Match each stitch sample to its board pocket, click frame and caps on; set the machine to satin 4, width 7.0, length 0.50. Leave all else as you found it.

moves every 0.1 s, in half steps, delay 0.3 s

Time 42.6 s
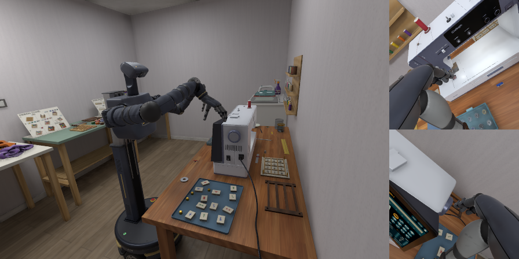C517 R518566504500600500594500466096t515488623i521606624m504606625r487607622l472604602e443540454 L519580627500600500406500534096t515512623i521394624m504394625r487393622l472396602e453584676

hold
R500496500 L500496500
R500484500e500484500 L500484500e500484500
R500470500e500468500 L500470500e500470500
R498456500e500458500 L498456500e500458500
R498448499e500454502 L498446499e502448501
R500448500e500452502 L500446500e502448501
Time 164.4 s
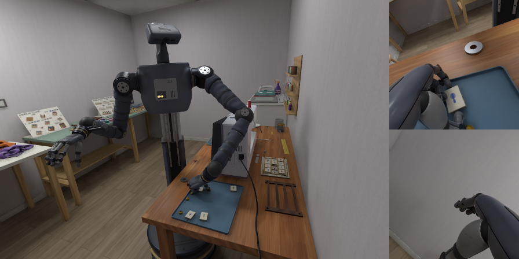C517 R362580418496585447493447415096t515488623i521606624m504606625r487607622l472604602e366585536 L490659473508595529597499476032t516486608i516421609m506457574r490459566l479461560e554560486

Lt500495498
Li501504499
Lt501495499i501505500
Lt500498499i500503499
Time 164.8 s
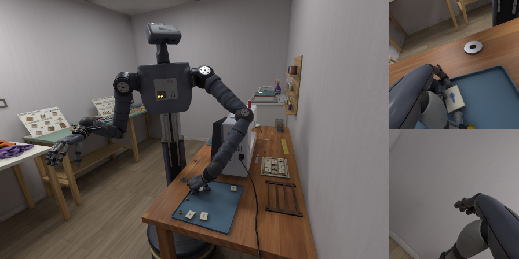C517 R362580418496585447493447415096t515488623i521606624m504606625r487607622l472604602e366585536 L490659473507595529597500476029t516484608i516423608m506457574r490459566l479461560e554560486

Lt500495499i500505498m500500498r500500498l500500498
L500496500t501492498i501507497m500500497r500500497l501500497
L500478500m500500497
L506454499500502500500t501492498i501507498m500500497r500500497l501499497
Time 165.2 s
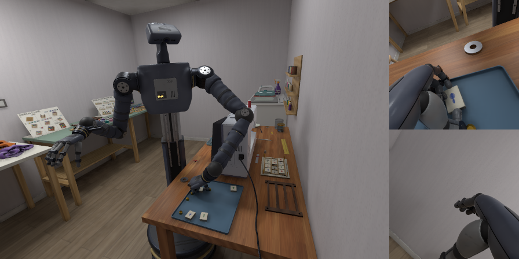C517 R362580418496585447493447415096t515488623i521606624m504606625r487607622l472604602e366585536 L490659473507595529597500476025t516481606i516426607m506457573r490459565l479461559e554560486

L526436493500512500500m500500497r500500497
L551426488502526501500m500500497l500500498
L578428479502538501500m500500497r500500497l500500498
L597432475503546502500
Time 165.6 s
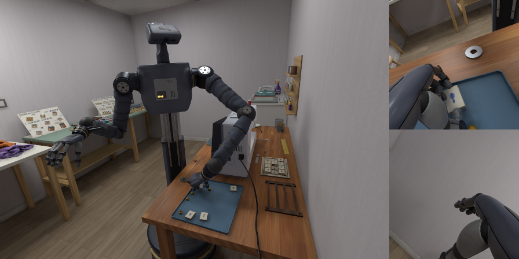C517 R362580418496585447493447415096t515488623i521606624m504606625r487607622l472604602e366585536 L492650472508595529596500473024t517480606i516426607m506457569r490459561l479460555e559555485

L604436475503552502500m500500497r500499497l500499498
L606436473503554502500
L606436473503554502500
L606436473504552500500m500499498r499499499l500499499
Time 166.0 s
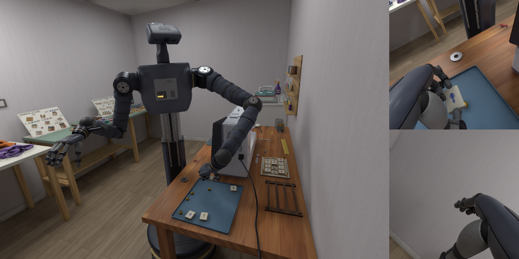C517 R362580418496585447493447415096t515488623i521606624m504606625r487607622l472604602e366585536 L511636467515595526583502444024t516480606i516426607m506457566r491459558l479460553e565544484

L607438474503552499500
L607438474503552499500
L607436474504554500500m500499499r500499499l500499499
L609438475504554500500
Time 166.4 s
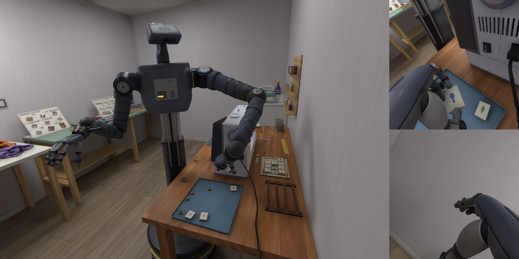C517 R362580418496585447493447415096t515488623i521606624m504606625r487607622l472604602e366585536 L534622462523595519556504417024t516480606i516426607m506456563r490458557l478459552e570535483

L612446484504554498500
L618458498504552498500
L620476518504550498500
L620496535503546499500
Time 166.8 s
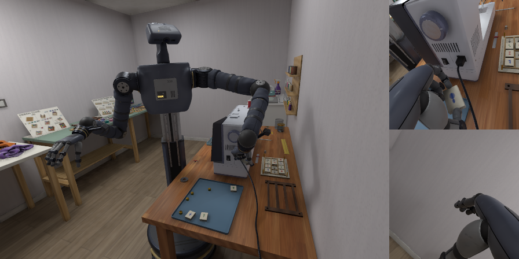C517 R362580418496585447493447415096t515488623i521606624m504606625r487607622l472604602e366585536 L554610457527595513525505403025t516480606i516426607m506455562r490457556l478458551e573528485

L614518552503540499500e535484560
L605534566501532498500e530488560
L593546574501526498500e527498565
L583554582501522498500e524502566
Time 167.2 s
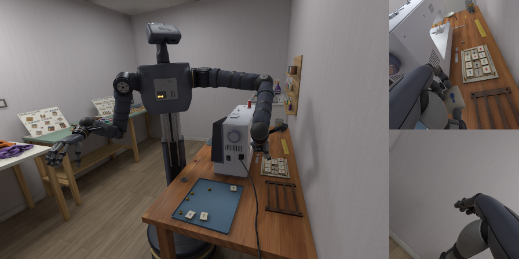C517 R362580418496585447493447415096t515488623i521606624m504606625r487607622l472604602e366585536 L582608463531595504488508401025t516480606i516426607m506455562r490457556l478458551e582521497

L571560589501518498500
L559562593501514498500
L545566596500510500500
L536570599
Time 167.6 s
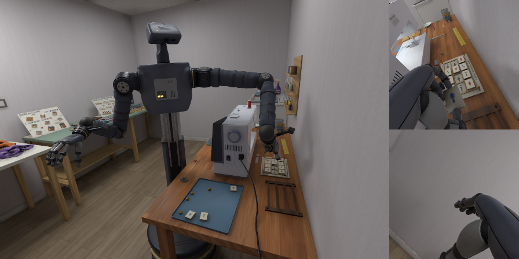C517 R362580418496585447493447415096t515488623i521606624m504606625r487607622l472604602e366586536 L600619480532595499471509405025t516480606i516426607m506455562r490457556l478458551e587521510

L528572601e502524537
L524572599e499528523
L521572592e496532514
L517572577e492536505
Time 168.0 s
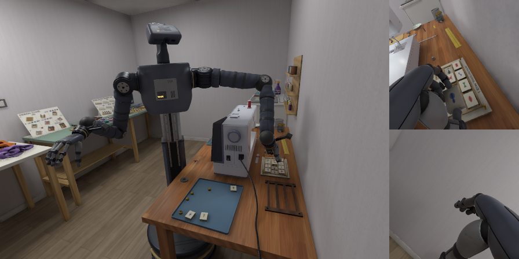C517 R362580418496585447493447415096t515488623i521606624m504606625r487607622l472604602e366585536 L608634501532595498467509406025t516480606i516426607m506455562r490457556l478458551e588525519

L510566551e487544494
L503554521
L500532504
hold
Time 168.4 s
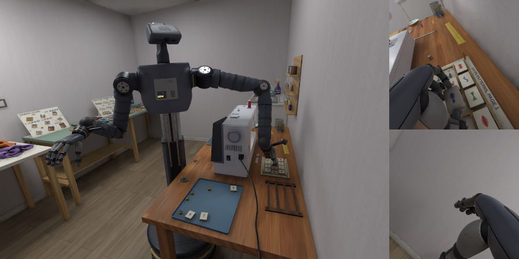C517 R362580418496585447493447415096t515488623i521606624m504606625r487607622l472604602e366585536 L612649517532595497467509406025t516480606i516426607m506455562r490457556l478458551e586533520

hold
hold
L501504503505504510500
L501508503510506521500
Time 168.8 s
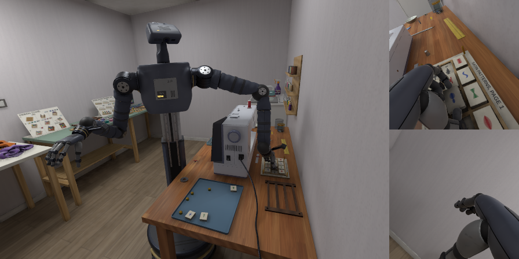C517 R362580418496585447493447415096t515488623i521606624m504606625r487607622l472604602e367585536 L612653518532595498467509406025t516480606i516426607m506455562r490457556l478458551e585536518

L502512501509504515500
L501512498
L502510497
L500504496
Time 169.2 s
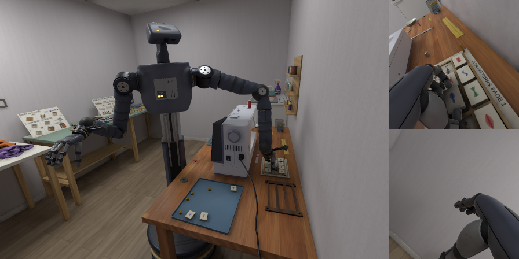C517 R362580418496585447493447415096t515488623i521606624m504606625r487607622l472604602e367585536 L612655519522597502464510407025t516480606i516426607m506455562r490457556l478458551e584537518

L499502497497500491500
L498504499492502483500
L497504501494502487500
hold
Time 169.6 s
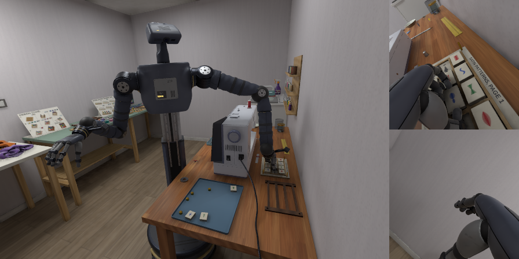C517 R362580418496585447493447415096t515488623i521606624m504606625r487607622l472604602e367585536 L612656518525597501464510407025t516480606i516426607m506455562r490457556l478458551e584538517

hold
Lt499494499i501506499
Lt499498500i500502500
Lt500501500i500499500
Lt499502501i500498500
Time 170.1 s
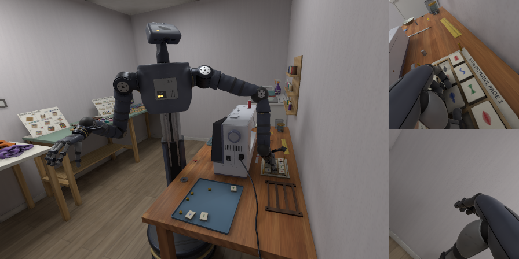C517 R362580418496585447493447415096t515488623i521606624m504606625r487607622l472604602e367585536 L612657518530595498464510407025t517480606i516426607m506455562r490457556l478458551e583539517

Lt499504502i500497500
Li499497501
Lt499504502i499497501
Lt499504502
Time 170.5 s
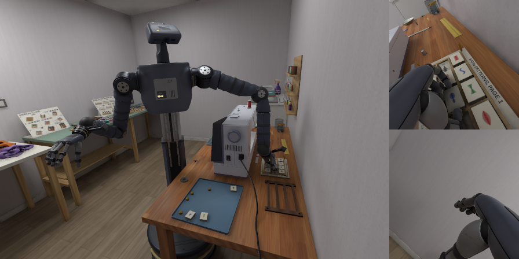C517 R362580418496585447493447415096t515488623i521606624m504606625r487607622l472604602e367585536 L612657518530595498464510407026t517481606i516425607m506455562r490457556l478458551e583539517

Lt499504502
Lt499504502
L501500498t499505502
L501482498497500501500
L499458494493502500500
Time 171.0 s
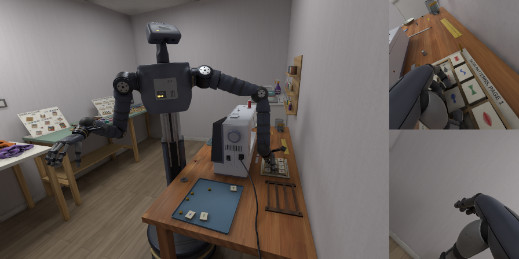C517 R362580418496585447493447415096t515488623i521606624m504606625r487607622l472604602e367585536 L612656518530595498464510407030t517483608i516422608m506455562r490457556l478458551e584539517

L495436475493502500500t500500499m500501504r500502502l500501501
L484426447494502498500t500498499m500501506r500502506l501502505
L479432415496502500500i500500501m500500506r500500505l500502503
L472442392m500500506r500501503l501502505
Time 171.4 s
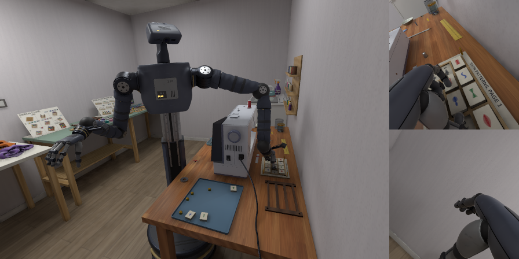C517 R363580418496585447493447415096t515488623i521606624m504606625r487607622l472604602e367585536 L612648516530595494463506407034t516487609i516421608m506455563r490458556l478458551e587532521

L466450383500498500500m500500505r500500502l500500503
L459452383500496500500m500501504r500500502l500500503e490502446
L450452389502492501500m500500503r500500502l500500502e486498436
L440452394502488501500r500500502l501501502
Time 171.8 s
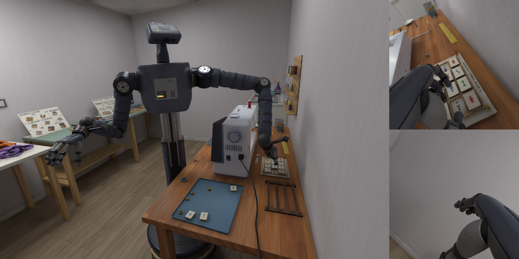C517 R362580418496585447493447415096t515488623i521606624m504606625r487607622l472604602e367585536 L606635495530595492463504407032t516485609i516421609m506456571r490459562l479461557e587527519

L428454401501484503500m500500501r500500502
L418458406501482503500r500500502
L410462414501478503500
L407466416500474504500
